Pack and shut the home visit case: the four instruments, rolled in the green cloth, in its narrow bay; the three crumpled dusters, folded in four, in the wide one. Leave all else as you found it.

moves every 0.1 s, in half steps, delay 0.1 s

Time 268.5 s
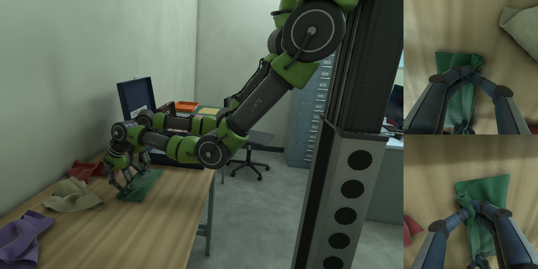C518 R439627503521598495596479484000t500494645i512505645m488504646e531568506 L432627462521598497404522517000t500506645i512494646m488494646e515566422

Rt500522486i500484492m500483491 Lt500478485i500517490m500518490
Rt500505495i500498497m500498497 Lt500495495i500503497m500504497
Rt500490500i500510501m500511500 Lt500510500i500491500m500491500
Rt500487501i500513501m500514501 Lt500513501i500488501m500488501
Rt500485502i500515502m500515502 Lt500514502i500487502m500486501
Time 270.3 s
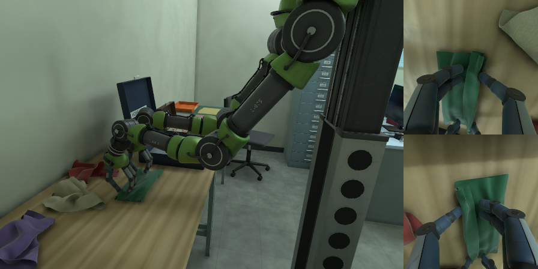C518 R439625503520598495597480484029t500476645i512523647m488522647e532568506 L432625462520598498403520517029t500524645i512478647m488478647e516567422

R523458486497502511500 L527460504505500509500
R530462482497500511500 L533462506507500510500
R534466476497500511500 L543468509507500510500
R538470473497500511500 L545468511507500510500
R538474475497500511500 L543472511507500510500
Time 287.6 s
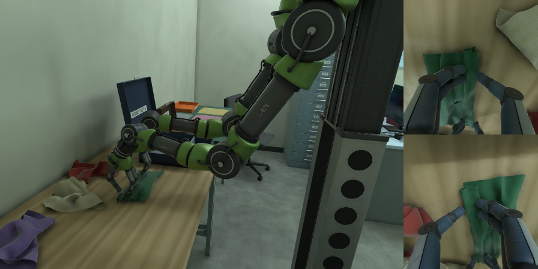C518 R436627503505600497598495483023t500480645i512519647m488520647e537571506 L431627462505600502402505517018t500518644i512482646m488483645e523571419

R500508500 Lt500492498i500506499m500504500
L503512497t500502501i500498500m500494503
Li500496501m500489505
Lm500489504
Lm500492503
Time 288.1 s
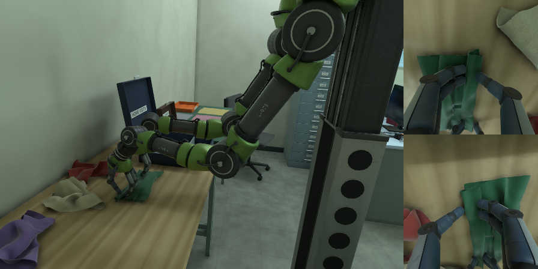C518 R435629503505600497598495483024t500479645i512520647m488520646e537571506 L431629462506600501402505517018t500518645i512482646m488482647e523571419

Lm500495501
hold
Lm500499500
hold
Lm500501499
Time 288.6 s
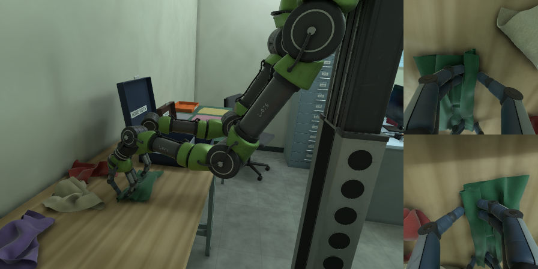C518 R436629503505600497598495483024t500479645i512520647m488520646e537571506 L431629462505600501402505517023t500520645i512481646m488477648e523571419

Lm500502499
Lm500502499
Lm500502499
hold
Lm500502500
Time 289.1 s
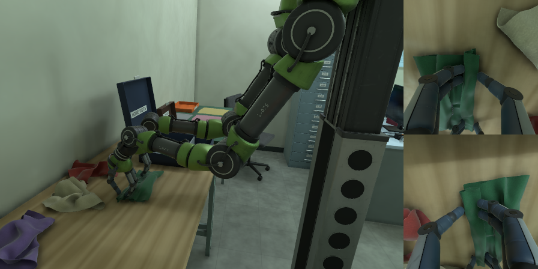C518 R436629503505600497598495483024t500479645i512520647m488520646e537571506 L431629462505600501402505517022t500520645i512481646m488479647e523571419

hold
hold
hold
hold
hold
hold
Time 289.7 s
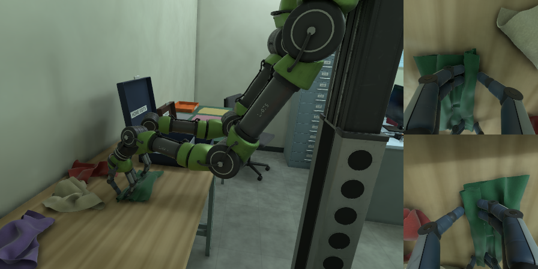C518 R436629503505600497598495483024t500479645i512520647m488520646e537571506 L431629462505600501402505517021t500520645i512481646m488481647e523571419

hold
hold
hold
hold
hold
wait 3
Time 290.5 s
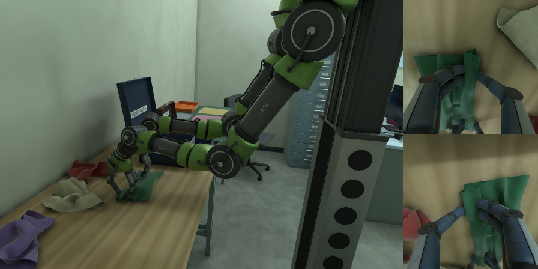C518 R436629503505600497598495483024t500479645i512520647m488520646e537571506 L431629462505600501402505517021t500520645i512481646m488481647e523571419

hold
hold
hold
hold
hold
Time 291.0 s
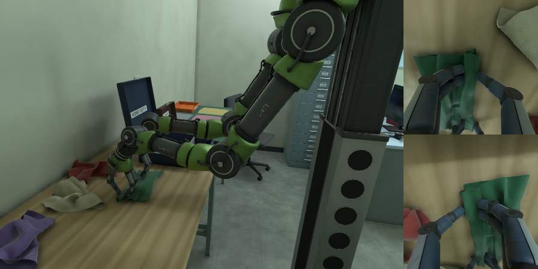C518 R436629503505600497598495483024t500479645i512520647m488520646e537571506 L431629462505600501402505517021t500520645i512481646m488481647e523571419

hold
hold
hold
hold
hold
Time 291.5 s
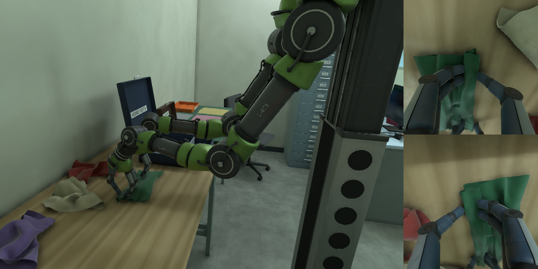C518 R436629503505600497598495483024t500479645i512520647m488520646e537571506 L431629462505600501402505517021t500520645i512481646m488481647e523571419

hold
hold
hold
hold
hold
hold
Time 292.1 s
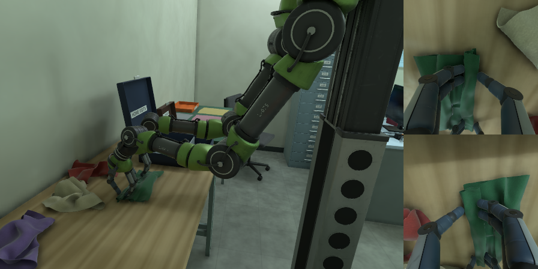C518 R436629503505600497598495483024t500479645i512520647m488520646e537571506 L431629462505600501402505517021t500520645i512481646m488481647e523571419

hold
hold
hold
hold
hold
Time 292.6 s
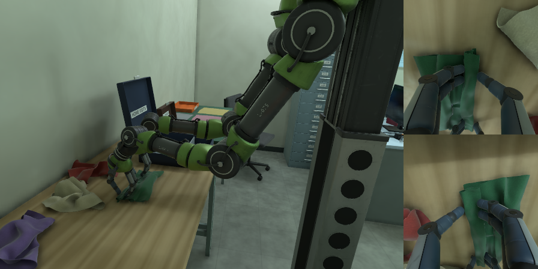C518 R436629503505600497598495483024t500479645i512520647m488520646e537571506 L431629462505600501402505517021t500520645i512481646m488481647e523571419

hold
hold
hold
hold
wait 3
R502500499 L502500499
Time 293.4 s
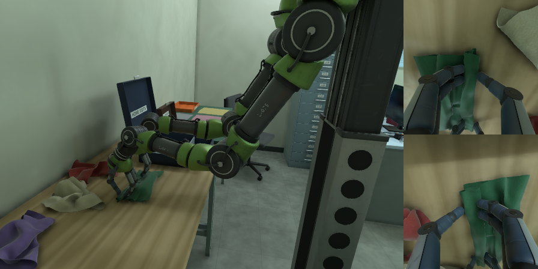C518 R436629503505600497598495483024t500479645i512520647m488520646e537571506 L431629462505600501402505517021t500520645i512481646m488481647e523571419

R502502499 L502502499
hold
R502502499 L502502499
hold
hold
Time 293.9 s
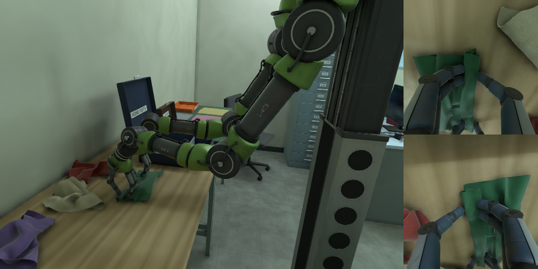C518 R436630503505600497598495483023t500479645i512520647m488520646e537571506 L431630462505600501402505517021t500520645i512481646m488481647e523571419

hold
hold
Rt500502500i500498500m500499501 Lt500499500i500501500m500502499
Rt500505500i500495500m500496500 Lt500495500i500504500m500505500
hold
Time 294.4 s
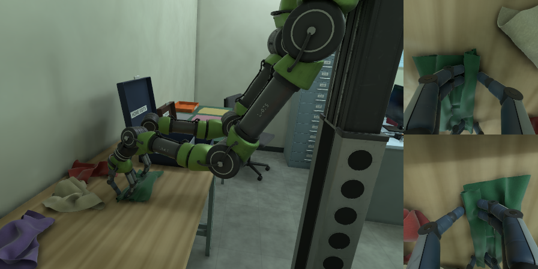C518 R436630503505600497598495483022t500480646i512519647m488519647e537571506 L431630462505600501402505517020t500519645i512481646m488482646e523571419

Rt500505500i500495500m500495500 Li500504500m500504500
Rt500505500i500495500m500495500 Lt500495500i500504500m500505500
Rt500505500i500495500m500495500 Lt500495500i500504500m500505500
Rt500505500i500495500m500495500 Li500504500m500505500
Rt500505500i500495500m500495500 Lt500495500i500505500m500505500
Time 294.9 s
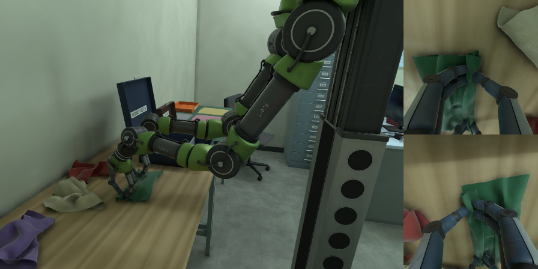C518 R436630503505600497598495483008t500487646i512512647m488513647e537571506 L431630462505600501402505517007t500512645i512487646m488489647e523571419

Rt500505500i500495500m500495500 Lt500495500m500506500
Rt500505500i500494500m500495500 Lt500495500i500505500m500506500
Rt500506500i500494500m500495500 Lt500495500i500505500m500506500
Rt500506500i500493500m500494500 Lt500494499i500505500m500507499
Rt500506499i500493499m500494499 Lt500498499i500506500
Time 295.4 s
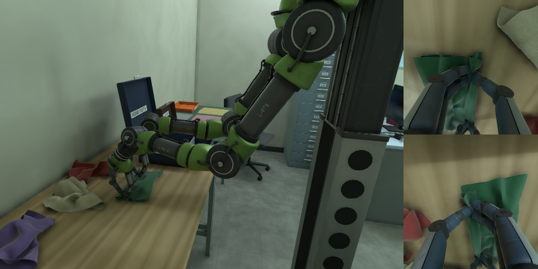C518 R436629503505600497598495483000t500493646i512507648m488508647e537571506 L431629462505600501402505517000t500509647i512492647m488493648e523571419

Rt500502499i500493499m500493499 Li500507499m500504498
Rt500512494i500489495m500490495 Li500508499
Rt500523487i500481490m500482491 Lt500487495i500508496m500510496
Rt500533478i500474484m500475485 Lt500476487i500515491m500518491
Rt500533478i500473484m500474485 Lt500467479i500523485m500526485
Rm500475485 Lt500467478i500524485m500527484
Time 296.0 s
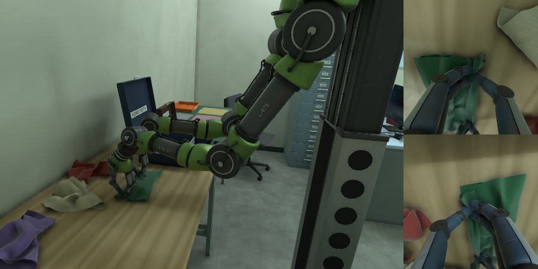C518 R435629503505600497598495483000t500494646i512505648m488505647e537571506 L431629462505600501402505517000t500509647i512495647m488495648e523571419

hold
Lm500526485
hold
hold
hold
hold
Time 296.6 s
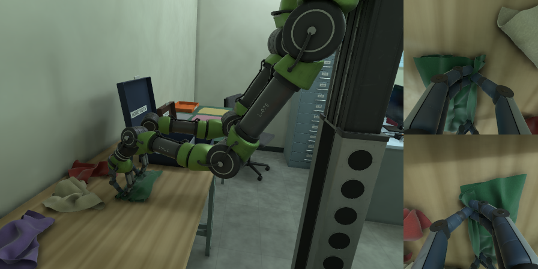C518 R435629503505600497598495483000t500495646i512505648m488504647e537571506 L431629462505600501402505517000t500508646i512495646m488495647e523571419

hold
hold
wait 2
R504498501 L502496499
R506494500 L504492499
R508486499 L506486500
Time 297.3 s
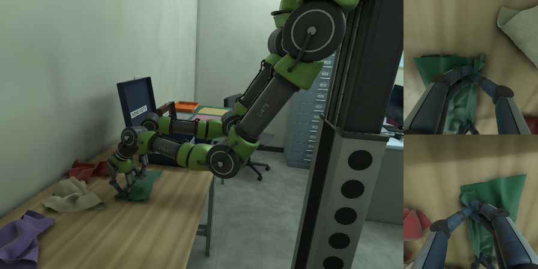C518 R436629503505600497598495483000t500495646i512505648m488504647e537571506 L431629462505600501402505517000t500507646i512495646m488495647e523571419

R510478499 L508478499
R510470497 L510470499
R512466498m500476486 L510464499
R514462498 L510460499
R514462498 L510460499
